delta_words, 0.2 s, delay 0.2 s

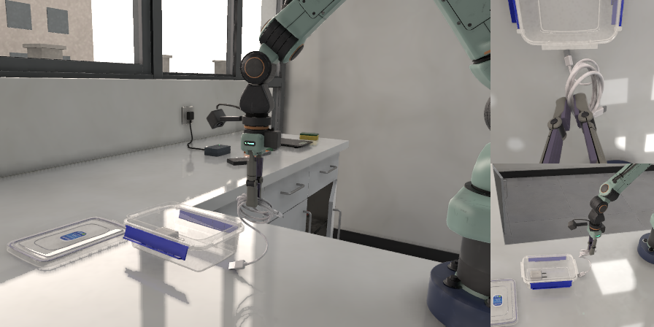R 20 189 640, 0 100 0, 37 0 93, 6. Camera 326, 1 21 98, 100 -3 0

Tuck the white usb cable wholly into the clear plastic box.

R left 4 up 10 away 2 cw 1 close 6
